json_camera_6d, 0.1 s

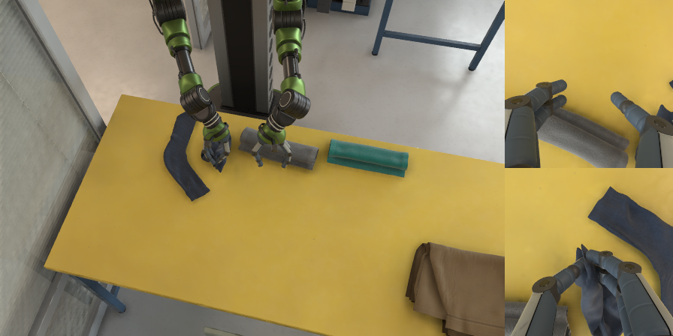R -126 -32 1673, -6 77 64, -97 -19 14, 0, tips 0 -7 147, 12 5 148, -12 5 148. L 66 -19 1603, 4 77 64, -100 4 2, 60, tips 0 39 146, 12 -38 147, -12 -38 147. Base. Camera 2328, -3 -47 -88
{"right": {"position": [-0.126, -0.032, 1.673], "rotation": [-0.228, 0.612, -0.758, -0.972, -0.189, 0.140], "gripper": 0.000, "thumb": [0.000, -0.007, 0.147], "index": [0.012, 0.005, 0.148], "middle": [-0.012, 0.005, 0.148]}, "left": {"position": [0.066, -0.019, 1.603], "rotation": [0.011, 0.642, -0.766, -0.999, 0.040, 0.019], "gripper": 0.060, "thumb": [0.000, 0.039, 0.146], "index": [0.012, -0.038, 0.147], "middle": [-0.012, -0.038, 0.147]}, "base": [0.000, 0.000, 0.000]}

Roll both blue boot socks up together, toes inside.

{"right": {"position": [-0.127, -0.053, 1.655], "rotation": [-0.225, 0.588, -0.777, -0.972, -0.190, 0.138], "gripper": 0.000, "thumb": [0.000, 0.012, 0.137], "index": [0.012, -0.010, 0.140], "middle": [-0.012, -0.012, 0.140]}, "left": {"position": [0.066, -0.019, 1.603], "rotation": [0.011, 0.642, -0.766, -0.999, 0.040, 0.019], "gripper": 0.060, "thumb": [0.000, 0.039, 0.146], "index": [0.012, -0.038, 0.147], "middle": [-0.012, -0.039, 0.147]}, "base": [0.000, 0.000, 0.000]}
